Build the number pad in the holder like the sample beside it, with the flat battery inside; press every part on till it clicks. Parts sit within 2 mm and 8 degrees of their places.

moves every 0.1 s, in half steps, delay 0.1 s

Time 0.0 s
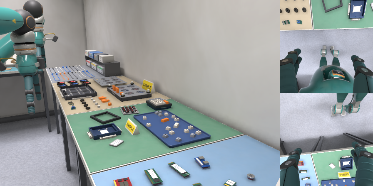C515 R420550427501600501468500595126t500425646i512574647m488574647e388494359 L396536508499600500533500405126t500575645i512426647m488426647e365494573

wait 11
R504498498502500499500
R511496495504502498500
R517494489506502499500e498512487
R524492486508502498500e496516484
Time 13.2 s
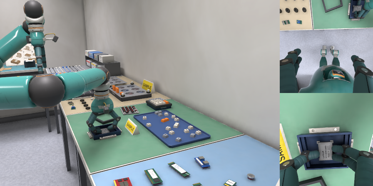C515 R464599481500600501408500461028t500475629i512520630m488520630e438537410 L396536508499600500533500405126t500575645i512426647m488426647e365494574

R499440498t500492500i500508500m500509500
R500412496t500491503i500511503m500512503
R498396487i500510503
R490400458
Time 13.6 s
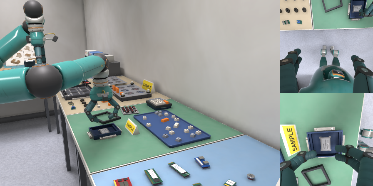C515 R463581480500600501408501462047t500466631i512531632m488531632e437528409 L396536508499600500533500405126t500575645i512426647m488426647e365494573

R483418426498502501500
R478438402e475462410
R474454390
R472460386500500500500
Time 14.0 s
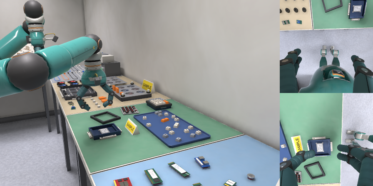C515 R459566460500600501407501462051t500465632i512533633m488533633e432521391 L396536508499600500533500405126t500575645i512426647m488426647e365494573

R473464388500502500500
R476470403
R482474424
R490486458
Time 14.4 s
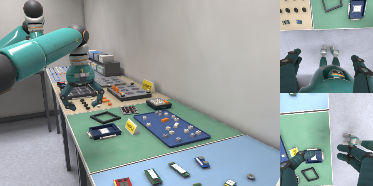C515 R454559438501600501407501463051t500465632i512533633m488533633e422519372 L396536508499600500533500405126t500575645i512426647m488426647e365494573

R498496487
hold
R501500502
hold
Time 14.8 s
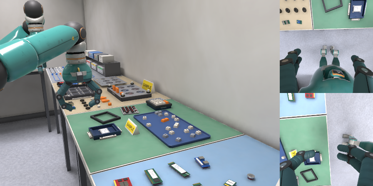C515 R453559437500600501407501463051t500465632i512533633m488533633e422519371 L396536508499600500533500405126t500575645i512426647m488426647e365494573

B501498502
B504494506
B507490511
B510485515
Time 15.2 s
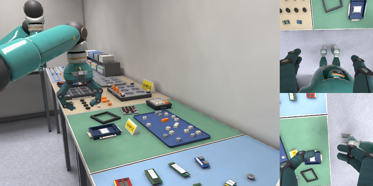C515 R456559438501600501408501462051t500465632i512533633m488533633e425519371 L397535508500600500534500406126t500575645i512426647m488426647e365494573

B513481518
B516478522
B518475525
B520472529
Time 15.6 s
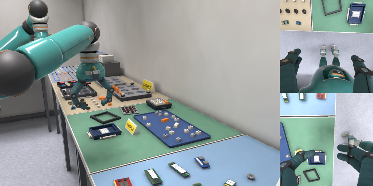C515 R467559440500600501410501456051t500465632i512533633m488533633e441519372 L404536507500600500540500408126t500575645i512426647m488426647e367494569

B522470531
B523468533
B524466535
B525464537
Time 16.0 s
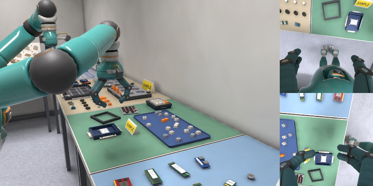C515 R482559446500600501415501447051t500465632i512533633m488533633e463519375 L413536506500600500549500413126t500575645i512426647m488426647e370494564

B527463538
B527463538
B526464537
B526465537
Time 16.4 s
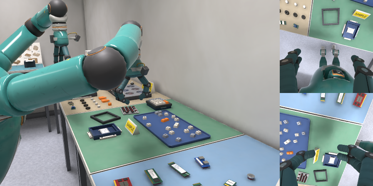C515 R500559454500600501422501437051t500465632i512533633m488533633e489519382 L424536505499600500559500419126t500575645i512426647m488426647e375494558

B525466535
B524467534
B522469532
B520472529
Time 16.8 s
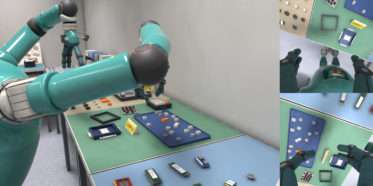C515 R515559463500600501429501429051t500465632i512533633m488533633e511519391 L434536506499600500567500426126t500575645i512426647m488426647e379494554

B518475526
B516477523
B513481519
B510485515
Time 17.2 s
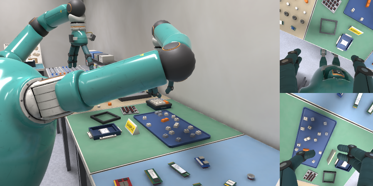C515 R524559471500600501434501425051t500465632i512533633m488533633e526519398 L441536508499600500572500431126t500575645i512426647m488426647e383494551

B508489512
B505493508
hold
hold
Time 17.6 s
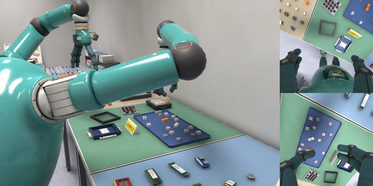C515 R527559473500600501436501423051t500465632i512533633m488533633e531519401 L443536509499600500574500433126t500575645i512426647m488426647e384494550

hold
hold
hold
hold
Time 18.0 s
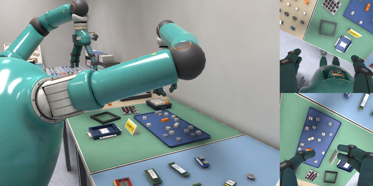C515 R527559473500600501436501423051t500465632i512533633m488533633e531519400 L442536508499600500574500433126t500575645i512426647m488426647e384494550

hold
L517518516500490500500t500497500i500503500m500503500
L539538532500478500500t500488500i500512500m500512500
L556556548500468500500t500488500i500512500m500512500
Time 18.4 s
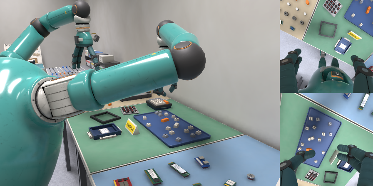C515 R527559473500600501436501423051t500465632i512533633m488533633e531519400 L446540512499600500579500439123t500571646i512431647m488431647e385496551

L567566558500462500500t500490500i500511500m500511500
L573574562500460500500t500493500i500511500m500511500e535532507
L573574562501458497500t500494500i500511500m500511500e538530504
L574574563501458497500t500494500i500510500m500510500e541534502
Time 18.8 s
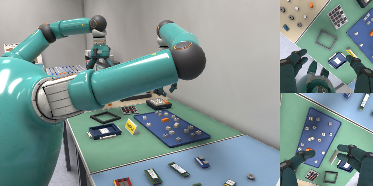C515 R527559473500600501436501423051t500465632i512533633m488533633e531518400 L462555525499600500594501466096t500559646i512446647m488446647e393503553

L574572563501458497500t500494500i500504500m500504500
L574574563502458499500t500493500i500503500m500503500
L573572562500458500500t500499500i500504500m500504500
L573572560499460498500t500482500i500518499m500518499
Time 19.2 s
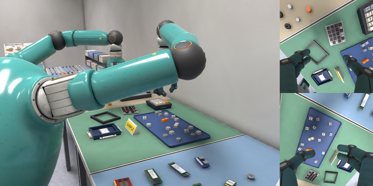C515 R527559473500600501436501423051t500465632i512533633m488533633e531518400 L478571539499600499600501497084t500552646i512451647m488451647e405513552

L567572558501462497500t500497500i500501500m500501500
L551564544501468497500t500488499i500507500m500507500
L531550527502478499500t500505499i500492500m500492500
L514528511502488499500
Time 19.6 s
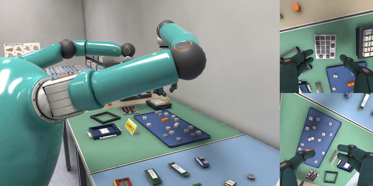C515 R527559473500600501436501423051t500465632i512533633m488533633e531518400 L488585549499600499598501520067t500543646i512458647m488458647e414522549

hold
L500500500t500503500
hold
L498500501t500495500i500504500m500504500
L492508497t500494500i500510500m500510500
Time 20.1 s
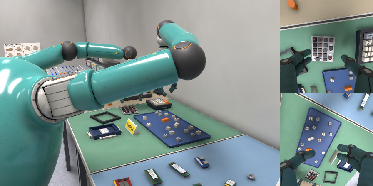C515 R527559473500600501436501423051t500465632i512533633m488533633e531518400 L489586549500600500598500522079t500549646i512453647m488453647e415523549

L485520496500498500500i500510500m500510500
L484528495t500496500i500505500m500505500
L487530497t500496500i500503500m500503500
L493526499t500496500
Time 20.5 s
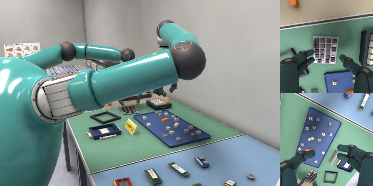C515 R527559473500600501436501423051t500465632i512533633m488533633e531519400 L486591548500600500597500523064t500542646i512461647m488461647e412524551

L499522498t500496500i500504500m500504500
L500520500t500484497i500514498m500514498
L500518500t500499500i500500499m500500499
L500510500i500497500m500497500
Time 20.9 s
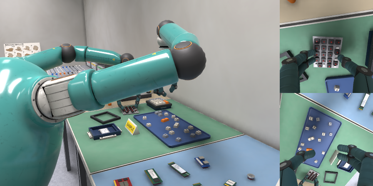C515 R527559473500600501436501423051t500465632i512533633m488533633e531518400 L485596548499600500597501523047t500532645i512468646m488468646e412526551

Li500493501m500493501
Lm500493501
Li500493501
Lt500496500i500502501m500502501
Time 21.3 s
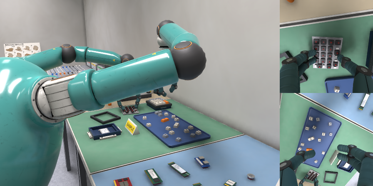C515 R527559473500600501436501423051t500465632i512533633m488533633e531519400 L486596548500600500597500523055t500538646i512466646m488466646e412526551

L497504499t500489500i500504501m500503501
L497502499m500504501
L500502500t500499500i500504501m500504501
Li500505500m500505500
Lt500500499
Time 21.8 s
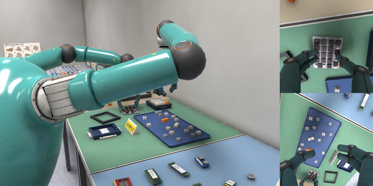C515 R527559473500600501436501423051t500465632i512533633m488533633e531519400 L486595548499600500597501523049t500534646i512468647m488468647e412526551

Li500505500m500505500
Lt500496500i500502500m500502500
Lt500492499i500505499m500504499
Lt500488497i500509498m500507498
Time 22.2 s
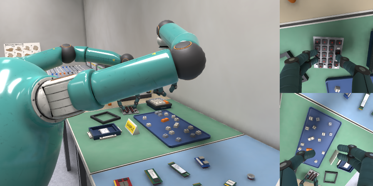C515 R527559473500600501436501423051t500465632i512533633m488533633e531519400 L485596548499600500597501523042t500530645i512470647m488472647e412526551

L503498501t500489497i500511498m500508498
L501474497499506498500t500491498i500510499m500507499e496480497
L497446490499516498500t500494499i500507499m500506499
L487436464502532499500t500507503i500496502m500495502
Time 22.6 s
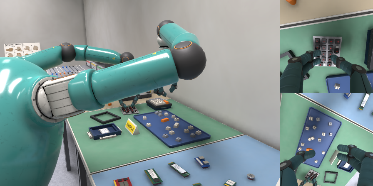C515 R527559473500600501436501423051t500465632i512533633m488533633e531518400 L485590548500600500598500517020t500518643i512481645m488481645e411522551

L475444437500548500500m500494502
L467466416500554500500
L463490404500554500500i500497500
L464500402500554500500
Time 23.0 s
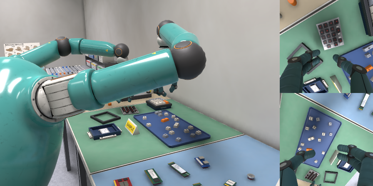C515 R527559473500600501436501423051t500465632i512533633m488533633e531518400 L479582530501600500598499479034t500526646i512475647m488475647e408517552

L463500400501554502500
L461500401499552503500e508486489
L461500401498552501500
L461500401498554501500
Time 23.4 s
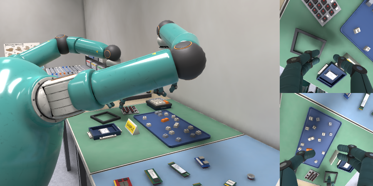C515 R527559473500600501436501423051t500465632i512533633m488533633e531519400 L471582508500600500582500442035t500527646i512475646m488475647e409514550

L463502400498554501500
L464508402498552501500
L465516408500552500500e537500470
L475530437500542500500e531510478
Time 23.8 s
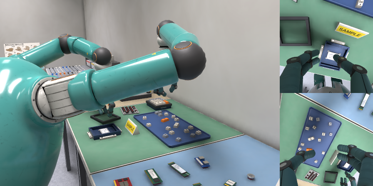C515 R527559473500600501436501423051t500465632i512533633m488533633e531519400 L463584487500600500552500414035t500527646i512475646m488475647e417514544

L488540468498530501500e521520489
L496530488498516501500e510514497
Le503508501
hold
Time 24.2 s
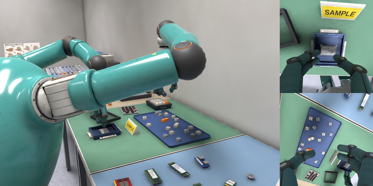C515 R527559473500600501436501423051t500465632i512533633m488533633e531519400 L462590483500600500539500408035t500527646i512475646m488475647e420517543

hold
L504478513500492500500t500504500i500496500m500496500
L512462532500482500500t500512500i500488500m500487500
L525468563500464500500t500520500i500480500m500479500
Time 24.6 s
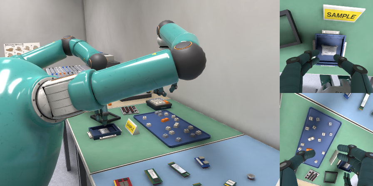C515 R527559473500600501436501423051t500465632i512533633m488533633e531518400 L463585486500600500545500411043t500531646i512471647m488471647e417515544

L535484592500446500500t500518500i500481500m500481500
L540494607500436500500
L542498611500434500500e471502522
L542500611500436500500e479502515
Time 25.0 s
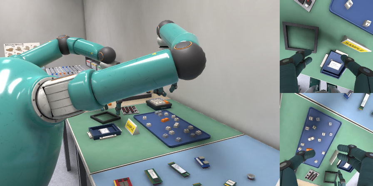C515 R527559473500600501436501423051t500465632i512533633m488533633e531519400 L471583508500600500579500439078t500548646i512453647m488453647e410515550

L541498609500436500500e486506512
L541500609502436499500e496508506
L541502609502436499500e502512504
L542504606502436499500e510512497
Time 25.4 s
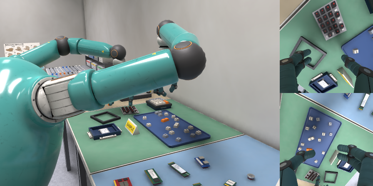C515 R527559473500600501436501423051t500465632i512533633m488533633e531518400 L480583532500600500599500484079t500549646i512452647m488452647e408517552

L539510599500440500500
L529522571500452500500
L515534539502468499500
L506526517502484499500
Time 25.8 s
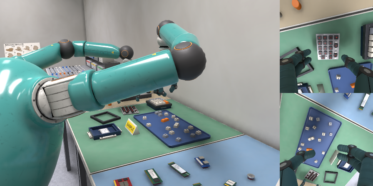C515 R527559473500600501436501423051t500465632i512533633m488533633e531519400 L486588548500600499598501521079t500549646i512452647m488452647e412522551

L502508504502494499500
hold
hold
L500512500t500495500i500504500m500504500
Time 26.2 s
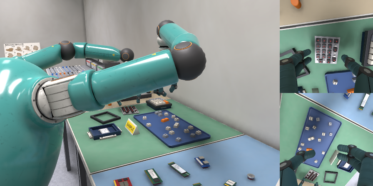C515 R527559473500600501436501423051t500465632i512533633m488533633e531519400 L486589549500600500597500523079t500549646i512452647m488452647e412522551

L501524497500502500500t500494500i500506500m500505500
L501528497t500496500i500503500m500503500
L500524500t500499500i500503500m500503500
L498520501t500496500i500505500m500505500
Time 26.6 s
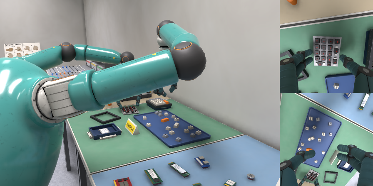C515 R527559473500600501436501423051t500465632i512533633m488533633e531519400 L486594548500600500597500523071t500544646i512456647m488456647e412525551

L500518500
L500512500t500496500i500505500m500505500
Li500502500m500502500
Lt500495499i500504500m500504500
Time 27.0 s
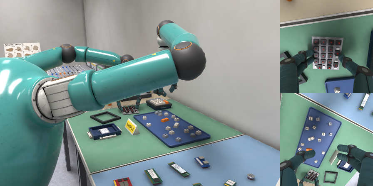C515 R527559473500600501436501423051t500465632i512533633m488533633e531519400 L486597548500600500597500522063t500541646i512461647m488460647e412526551

hold
Lt500494499i500505499m500505499
Lt500494500i500505500
Lt500495500i500506500m500506500
Lt500495500
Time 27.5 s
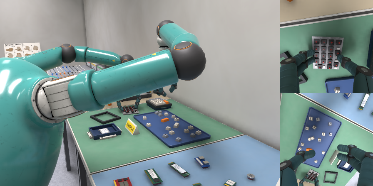C515 R527559473500600501436501423051t500465632i512533633m488533633e531519400 L486596548500600500597500522056t500535645i512463646m488463646e412526551

Lt500496500i500506500m500506500
Lt500495499i500507499m500507499
Lt500494499i500507499
Lt500493499i500507499m500507499
Lt500492498i500507499m500507499
Lt500491498i500507499
L500500500t500490498i500508499m500508499
L500476500499506498500
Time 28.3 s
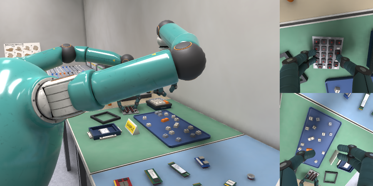C515 R527559473500600501436501423051t500465632i512533633m488533633e531519400 L486596548499600500597501522051t500534645i512466646m488466646e412526551

L498448492499516498500
L487436466502532499500
L475442437502546499500
L467464416500552500500
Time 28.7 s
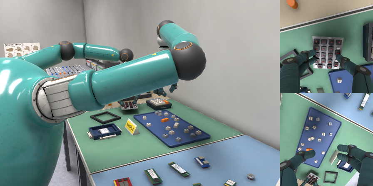C515 R527559473500600501436501423051t500465632i512533633m488533633e531519400 L484586543500600500600500505051t500534645i512466646m488466646e409520552

L462486407500554500500e489480501
L461498403500554500500e495484498
L461500401498552501500e504488494
L461502401498552501500e509490491
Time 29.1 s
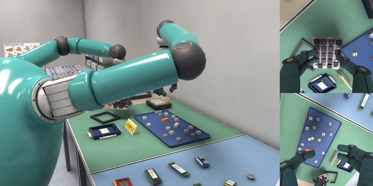C515 R527559473500600501436501423051t500465632i512533633m488533633e531519400 L476583523501600501594500465051t500534645i512466646m488466646e408516551

L462500403500554500500e517490485
L462500403501552502500e521492483
L462500403499552503500e526496480
L461506403498552501500e530496476
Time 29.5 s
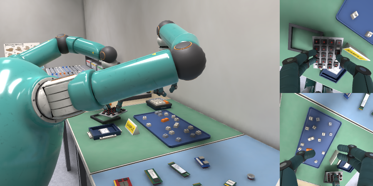C515 R527559473500600501436501423051t500465632i512533633m488533633e531519400 L468583501500600501572500431051t500534645i512466646m488466646e412514548

L463514409498550501500
L475528437498542501500
L487538466500530500500
L496528488500516500500
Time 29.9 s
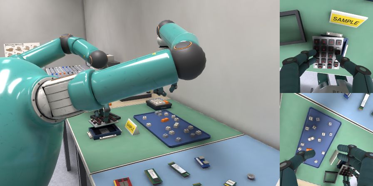C515 R527559473500600501436501423051t500465632i512533633m488533633e531519400 L461587484500600500544500410051t500534645i512466646m488466646e419516543

L499510498
hold
hold
L508500494
